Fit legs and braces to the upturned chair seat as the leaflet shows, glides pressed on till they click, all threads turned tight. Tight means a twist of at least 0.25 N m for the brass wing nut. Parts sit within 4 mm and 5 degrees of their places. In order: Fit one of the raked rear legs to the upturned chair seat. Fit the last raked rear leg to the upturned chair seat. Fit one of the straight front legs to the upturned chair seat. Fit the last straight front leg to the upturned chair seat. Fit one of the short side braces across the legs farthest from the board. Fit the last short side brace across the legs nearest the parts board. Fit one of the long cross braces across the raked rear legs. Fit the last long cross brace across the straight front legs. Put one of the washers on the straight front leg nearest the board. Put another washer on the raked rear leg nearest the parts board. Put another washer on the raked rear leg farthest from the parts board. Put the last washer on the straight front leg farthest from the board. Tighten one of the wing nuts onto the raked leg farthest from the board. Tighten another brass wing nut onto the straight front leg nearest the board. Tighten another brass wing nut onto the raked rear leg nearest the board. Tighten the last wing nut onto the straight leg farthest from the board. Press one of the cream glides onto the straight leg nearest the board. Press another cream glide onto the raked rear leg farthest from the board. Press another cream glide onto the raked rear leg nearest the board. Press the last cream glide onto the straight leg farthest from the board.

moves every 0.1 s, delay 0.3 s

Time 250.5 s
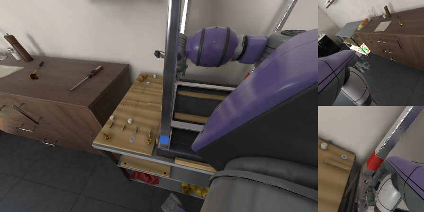C545 R525579380497600501545500589008t517531606i518562609m507545564r490543557e584525325 L375486203500600500576500435096t515512623i521394624m504394625r487393622e430484143 E450545

R500503500
R500505500
R500500500
Rt500501499i501493497
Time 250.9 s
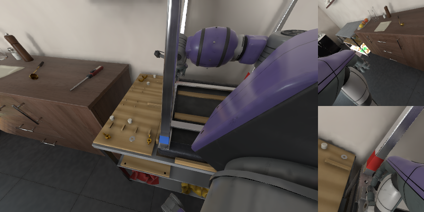C545 R525579380497600502545500589007t517531606i518563609m507545564r490543557e584525326 L375486203500600500576500435096t515512623i521394624m504394625r487393622e430484143 E450545

hold
hold
hold
hold
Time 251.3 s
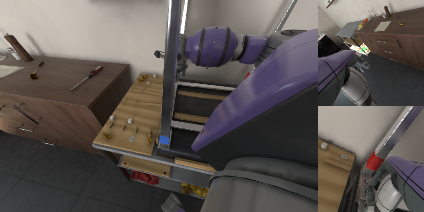C545 R525579380497600501545500589007t517531605i518563609m507545564r490543557e584525325 L375486203500600500576500435096t515512623i521394624m504394625r487393622e430484143 E450545

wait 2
R500502500
R500503500
R500504500
R499505501
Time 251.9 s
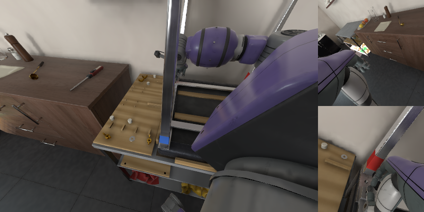C545 R525579380497600501545500589008t517531606i518562609m507545564r490543557e584525325 L375486203500600500576500435096t515512623i521394624m504394625r487393622e430484143 E450545

R500505501
R500505501
R500505500
R500505500
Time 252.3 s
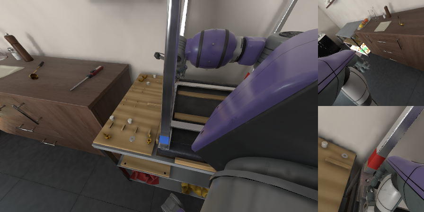C545 R524580380497600501545500589008t517531606i518562609m507545564r490543557e583525326 L375486203500600500576500435096t515512623i521394624m504394625r487393622e430484143 E450545

R500503501
hold
hold
R500500500
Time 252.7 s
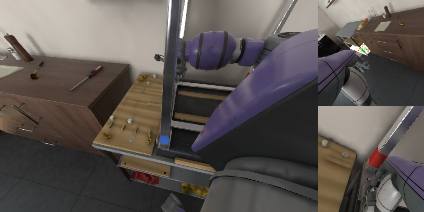C545 R524582380497600502545500589008t517531606i518562609m507545564r490543557e583526326 L375486203500600500576500435096t515512623i521394624m504394625r487393622e430484143 E450545

Rt499502500
hold
hold
hold
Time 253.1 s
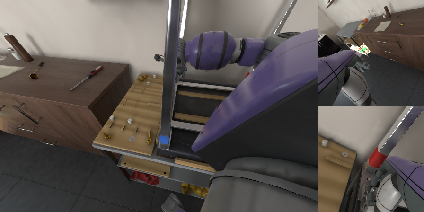C545 R525582380497600502545500589008t517531606i518562609m507545564r490543557e583526326 L375486203500600500576500435096t515512623i521394624m504394625r487393622e430484143 E450545

Rt500501499i501496498
Rt500500499i500499500
Rt500499500i500501500
Rt500498500i500502500
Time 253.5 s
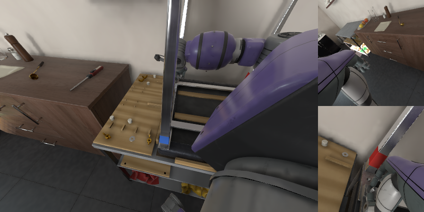C545 R525582380497600501545500589008t517530607i518562609m507545564r490543557e583526326 L375486203500600500576500435096t515512623i521394624m504394625r487393622e430484143 E450545

Rt500497501i500503500
Rt500496500i499505500m500500501r500500501
Rt500494499i499507499m500499505r500498504
Rt500496499m500499507r500498506
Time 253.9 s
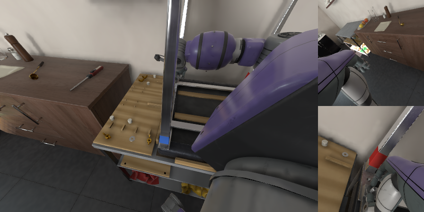C545 R525582380497600501545500589010t517529607i518563609m507545564r490543557e583526326 L375486203500600500576500435096t515512623i521394624m504394625r487393622e430484143 E450545

Rm500499507r500499506
Rr500500504
Rm500500503r500500503
hold
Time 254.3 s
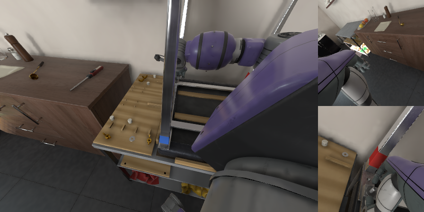C545 R525582380497600501545500589019t517523606i517570608m507544570r490541562e583526326 L375486203500600500576500435096t515512623i521394624m504394625r487393622e430484143 E450545

R498495499
R494483496
R482481494498498504500
R464496495495494512500
R453513505493493516500
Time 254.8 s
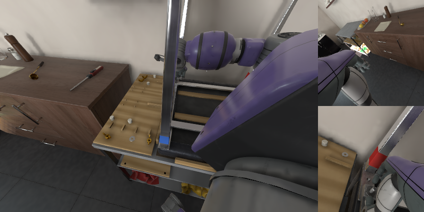C545 R524581380497600501545500589019t517523606i517570608m507544574r490541566e583526326 L375486203500600500576500435096t515512623i521394624m504394625r487393622e430484143 E450545

R453522523493497516500
R460525539495505511500
R475522551499516503500
R489517555502523495500
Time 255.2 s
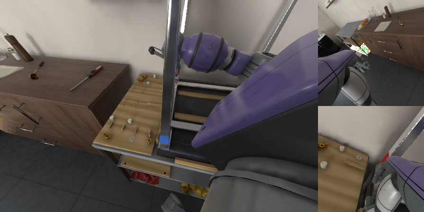C545 R511579379484599495539511591019t517523606i517571608m507544574r490541566e578542328 L375486203500600500576500435096t515512623i521394624m504394625r487393622e430484143 E450545

R503510553504526489500
R515505547504526486500
R525501541503524485500
R529504532502521487500
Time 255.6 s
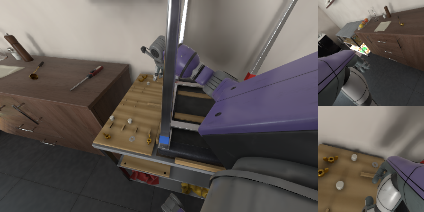C545 R499588398476597495554518582019t517523606i517571608m507544574r490541566e554556333 L375486203500600500576500435096t515512623i521394624m504394625r487393622e430484143 E450545

R526512521501515492500
R520515512501509496500
R512509506
R504503502
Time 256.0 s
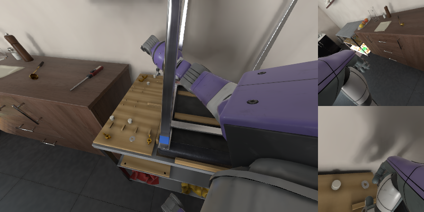C545 R508589415494600502580504560019t517523606i517571608m507544574r490541566e534551337 L375486203500600500576500435096t515512623i521394624m504394625r487393622e430484143 E450545

hold
hold
R499507505501500498500
R498513509502500497500
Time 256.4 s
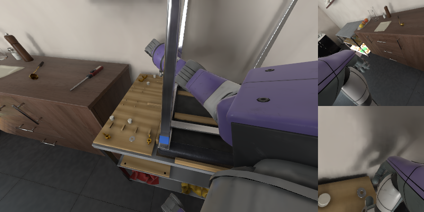C545 R513593418498600502584501554019t517523606i517571608m507544574r490541566e530549337 L375486203500600500576500435096t515512623i521394624m504394625r487393622e430484143 E450545

R498515507
R500514503
R501510501
R500508500
